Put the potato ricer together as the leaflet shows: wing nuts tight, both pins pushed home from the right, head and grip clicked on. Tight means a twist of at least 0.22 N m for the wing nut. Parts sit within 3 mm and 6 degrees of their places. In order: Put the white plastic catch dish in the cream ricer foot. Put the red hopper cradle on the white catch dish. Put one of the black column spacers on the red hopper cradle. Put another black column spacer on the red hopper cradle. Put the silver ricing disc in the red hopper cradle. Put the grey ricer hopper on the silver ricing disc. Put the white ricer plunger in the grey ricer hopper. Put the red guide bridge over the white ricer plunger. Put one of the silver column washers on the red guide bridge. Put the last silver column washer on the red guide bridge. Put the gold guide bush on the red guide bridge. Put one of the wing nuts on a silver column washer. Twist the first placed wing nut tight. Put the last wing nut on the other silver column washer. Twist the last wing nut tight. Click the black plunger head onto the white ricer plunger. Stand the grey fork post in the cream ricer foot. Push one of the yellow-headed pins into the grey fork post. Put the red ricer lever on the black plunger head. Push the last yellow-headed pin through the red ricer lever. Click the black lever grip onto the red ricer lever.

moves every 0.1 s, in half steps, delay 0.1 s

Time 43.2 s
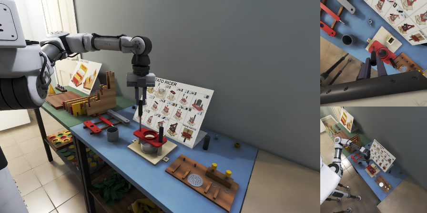C522 R479567402500600500598500520017e391511425

R500544500
R500544500
R500544500e499518504
R500544500e499518504
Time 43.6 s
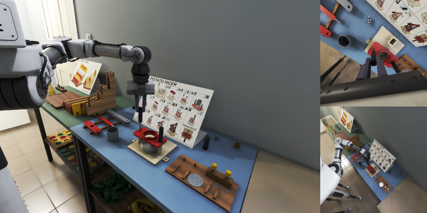C522 R479576402501600500598499520017e391516426

R500542500e502518504
R500538500e502518504
R500528500e500512503
R498518499e499508502
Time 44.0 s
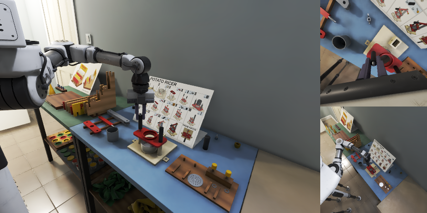C522 R479585402501600500598499520017e392519427

Re500502500
hold
hold
R500500500500500500510
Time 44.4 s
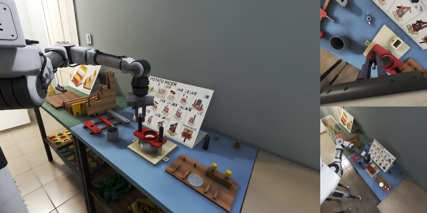C522 R479586402501600501598499520017e392520427

hold
hold
hold
hold
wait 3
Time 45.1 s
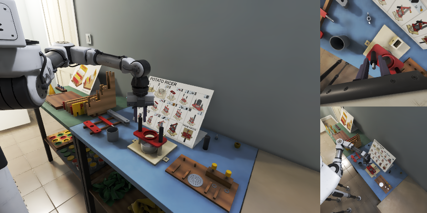C522 R479586402501600500598499520027e392520427

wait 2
R500488500
R500472500
R500446500
R505430496500500500540
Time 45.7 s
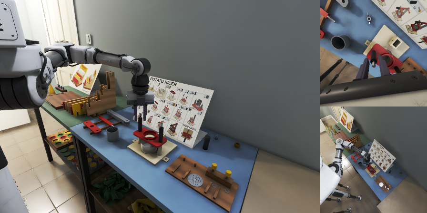C522 R479582402501600500598499520027e391517426

R526436477500498500540e531462498
R550456455499496502540e566464504
R569486439499494502540e594476506
R577510430500494500538e607492506
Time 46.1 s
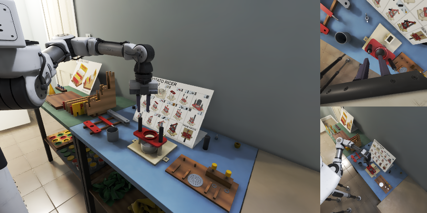C522 R486571396500600500598500522038e403510427

R579526428e610502501
R576532429498496499500e608506494
R575536431498494499500e607512488
R575540431500494500500e606514483
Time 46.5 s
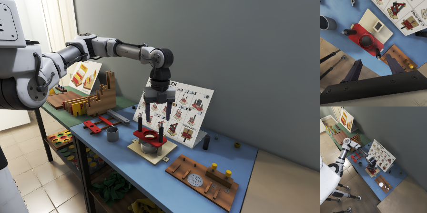C522 R502576381500600500597500526069e427511426

R574544432500496500500e606518476
R572546434500496500500e599524473
R571550435500494497500e596528466
R569556439e587532464
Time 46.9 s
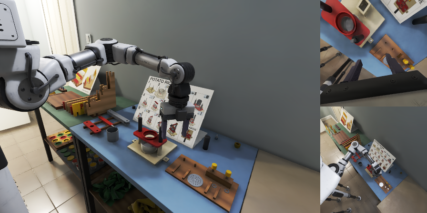C522 R516584368499600500596501529069e444514421

R567560442498496499500e582536461
R561566443500496500500
R551572453501494498500
R537572465
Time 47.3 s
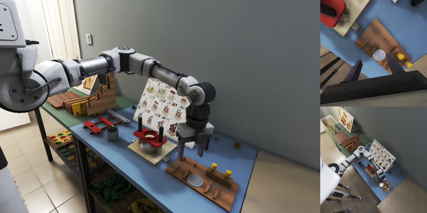C522 R530597356499600500595501532069e462522413

R521556481498498499500
R507538493498498499500e510516493
R503518500e505504496
hold
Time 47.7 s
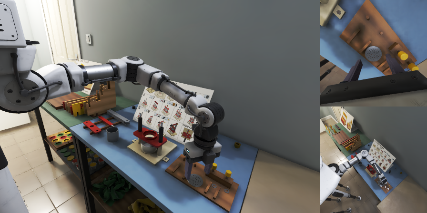C522 R535610351500600500594500535069e469529408

hold
hold
hold
hold
